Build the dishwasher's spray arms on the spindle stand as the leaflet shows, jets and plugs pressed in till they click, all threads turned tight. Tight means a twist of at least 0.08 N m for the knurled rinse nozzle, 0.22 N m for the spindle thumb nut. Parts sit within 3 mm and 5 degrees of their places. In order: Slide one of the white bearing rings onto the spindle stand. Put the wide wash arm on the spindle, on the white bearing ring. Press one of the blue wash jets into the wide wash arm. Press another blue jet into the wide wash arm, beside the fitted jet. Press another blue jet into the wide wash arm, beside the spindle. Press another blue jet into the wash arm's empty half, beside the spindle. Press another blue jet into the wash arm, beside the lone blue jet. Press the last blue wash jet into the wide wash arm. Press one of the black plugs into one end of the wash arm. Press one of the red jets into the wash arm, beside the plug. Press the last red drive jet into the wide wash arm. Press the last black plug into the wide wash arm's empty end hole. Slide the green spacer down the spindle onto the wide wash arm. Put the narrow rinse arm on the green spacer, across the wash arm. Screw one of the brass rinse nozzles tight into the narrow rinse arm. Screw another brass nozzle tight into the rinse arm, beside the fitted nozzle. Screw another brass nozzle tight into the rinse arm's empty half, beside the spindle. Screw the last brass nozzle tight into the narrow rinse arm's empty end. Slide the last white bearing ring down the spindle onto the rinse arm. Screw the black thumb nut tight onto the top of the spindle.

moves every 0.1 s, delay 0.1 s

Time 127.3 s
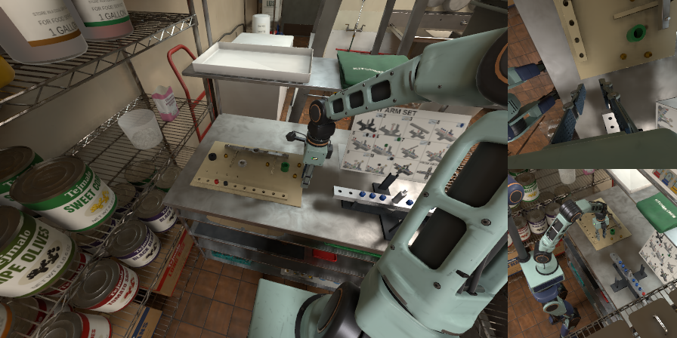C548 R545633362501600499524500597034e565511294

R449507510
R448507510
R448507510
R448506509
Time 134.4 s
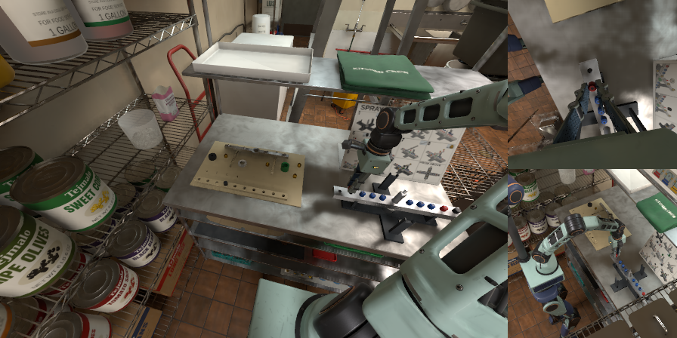C548 R591636356500600500523500597017e585515284

R510508500
R508509500
R502508500
R499507500
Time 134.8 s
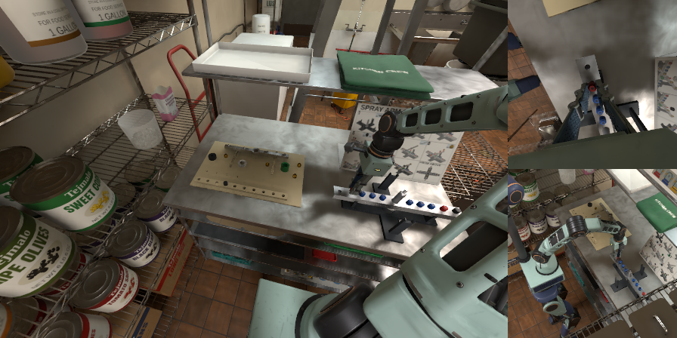C548 R594639355499600500523500597017e586517285

R500506500
R500504500
hold
hold
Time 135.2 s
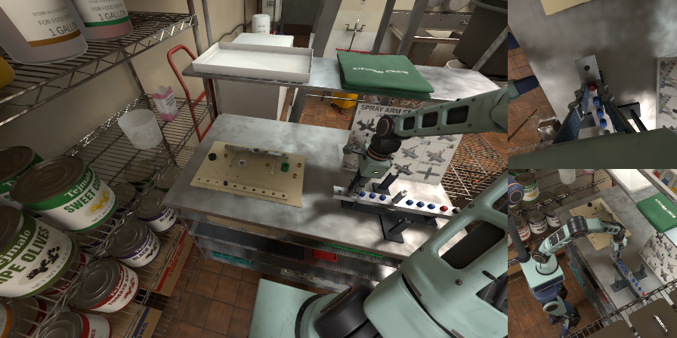C548 R594642356500600500523500597017e587518286

R500503500
R500507500
R500509500
R500511500
R500511500
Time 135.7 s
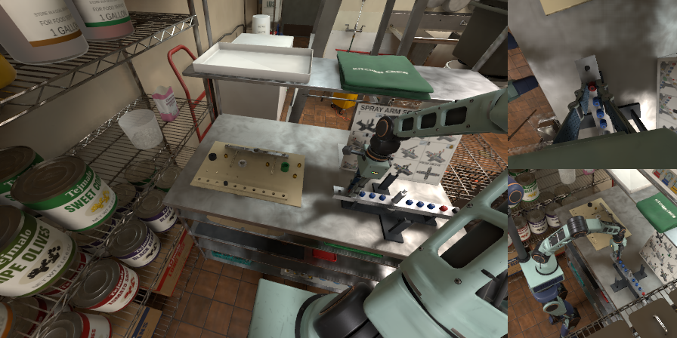C548 R594642356500600500523500597017e588518287

hold
hold
hold
R500507500
R500503500
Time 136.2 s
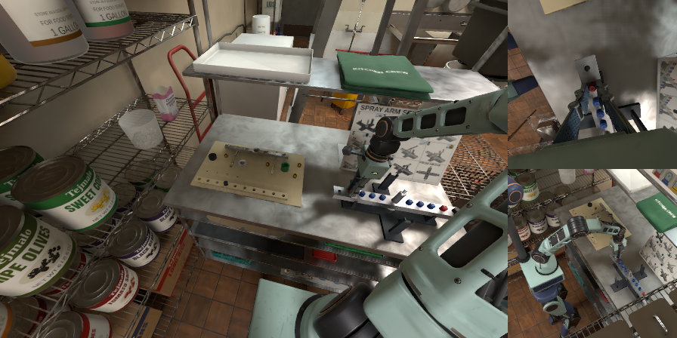C548 R594642356500600500523500597017e588518287

R500499500
R500495500
hold
hold
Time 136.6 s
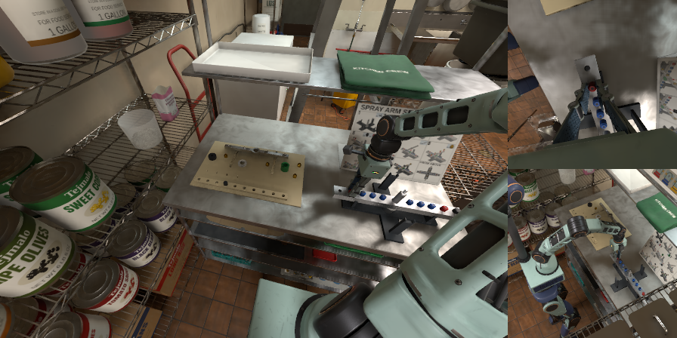C548 R594641355500600500523500597017e587518286

hold
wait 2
R500499500500500500510
hold
R500499500
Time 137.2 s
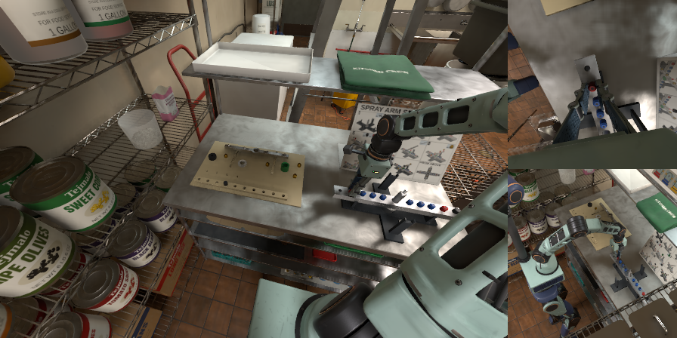C548 R594641355500600500523500597020e587518286

hold
hold
hold
R491490501500500500506
R480482503
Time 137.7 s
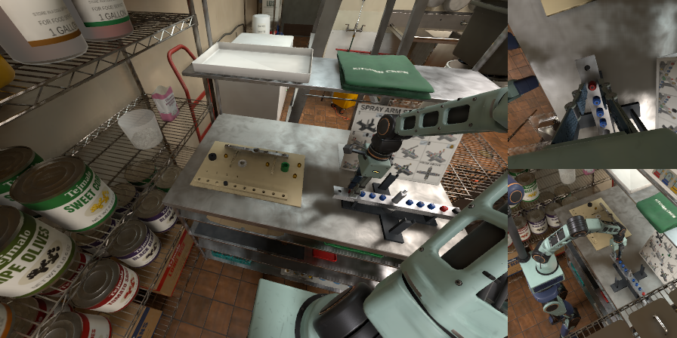C548 R594641356500600500523500597028e587518286

R465487506
R453497508
R448502509
R447503508
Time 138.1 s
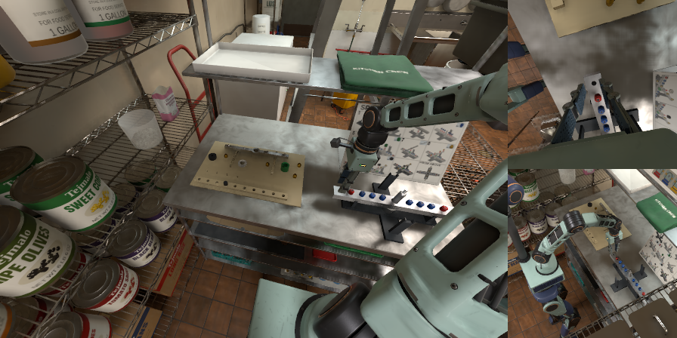C548 R580636358500600500523500597034e580514287

R448503508
R447504509e485502517
R447505509e485504518
R448504509e483505519
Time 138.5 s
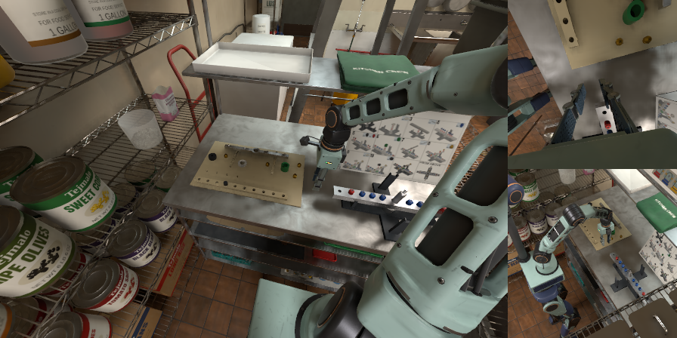C548 R557638362500600500523500597034e572514294

R447503509
R448504508
R448504509
R447504509
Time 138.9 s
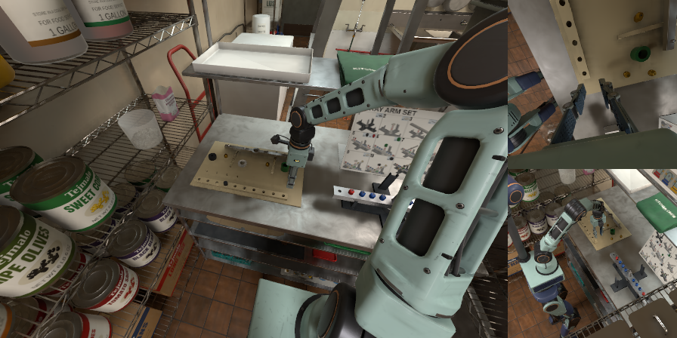C548 R534639366500600500523500597034e563516303

R447504509
R448504508
R448504508
R448504509
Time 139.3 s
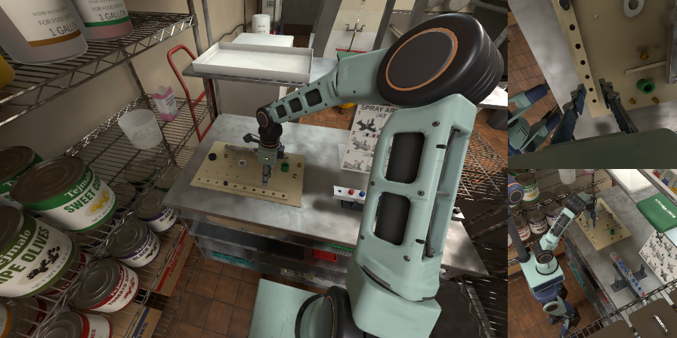C548 R510641370500600500523500597034e552520312

R447504509
R448504508e473518518
R449503508
R452503508
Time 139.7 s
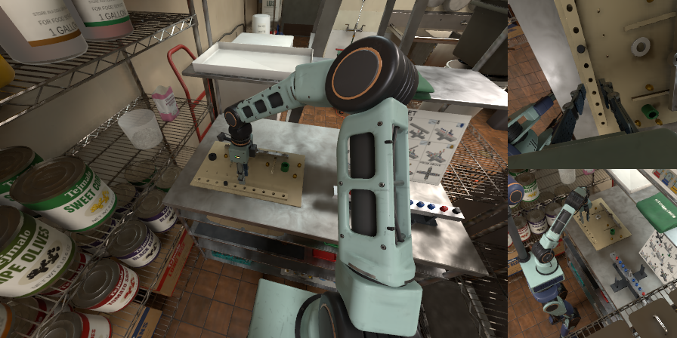C548 R487643374501600500523500597034e539527320

R463503506
R477502504
R490500502
hold
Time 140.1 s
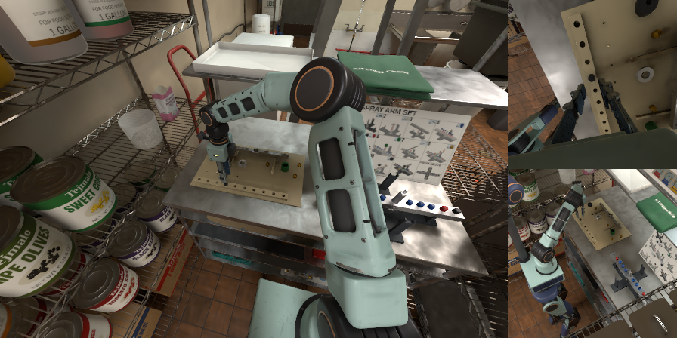C548 R471644376501600500523500597034e529534324

hold
hold
hold
R500508500
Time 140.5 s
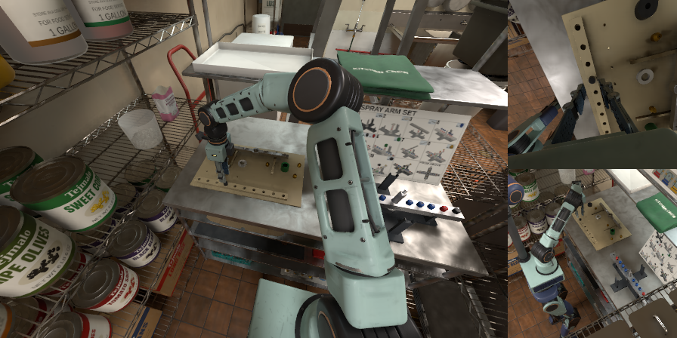C548 R470644376500600500523500597034e528534324

R500517500
R500522500
R500521500
R500516500
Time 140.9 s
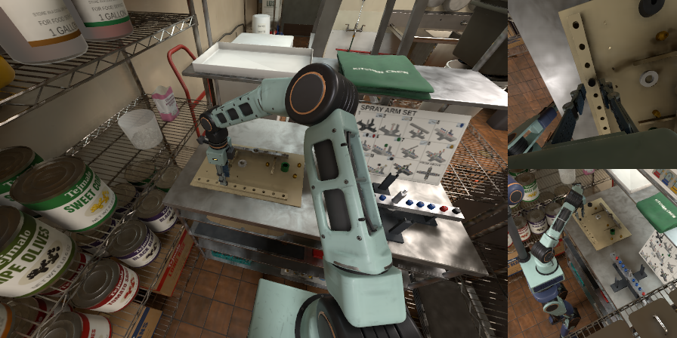C548 R470650377500600500523500597034e528536326

R500511500
R500506500
hold
hold
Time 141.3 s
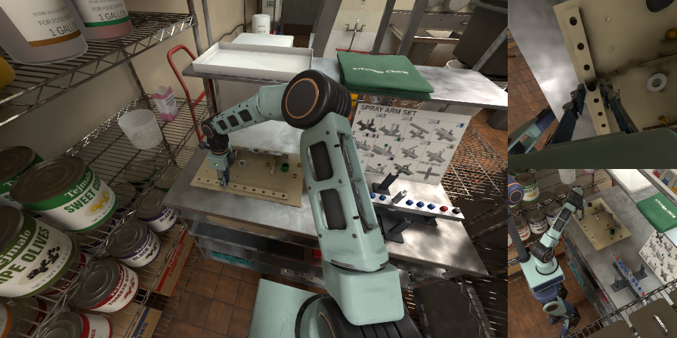C548 R470655377500600500523500597034e527539328

hold
R500500500500500500466
hold
hold
hold
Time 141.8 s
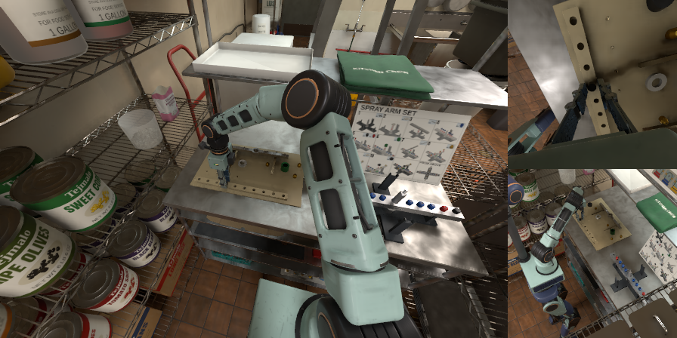C548 R470655377500600500523500597021e527539328

hold
hold
hold
hold
R501486500
